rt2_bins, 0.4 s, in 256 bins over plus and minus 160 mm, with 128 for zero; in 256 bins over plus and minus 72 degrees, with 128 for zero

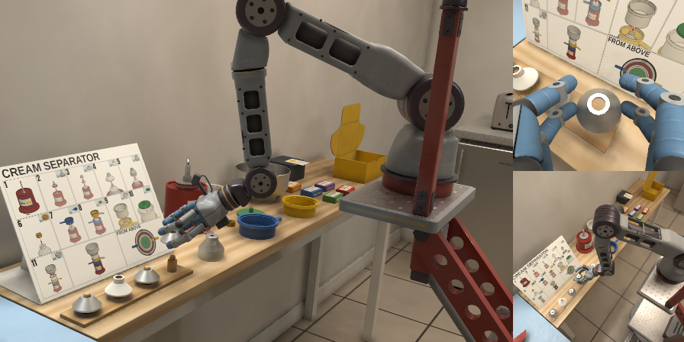R 646 289 105, 69 42 -59, 51 -86 0, 47, tips 18 -32 147, 18 32 147, -18 35 147, -18 -35 147. Base. Camera -212 1382 624, 49 -84 -25, -85 -52 8

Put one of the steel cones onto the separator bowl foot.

0 163 94 185 128 128 118 159 128 128 128 128 128 128 128 126 128 128 130 128 128 128 128
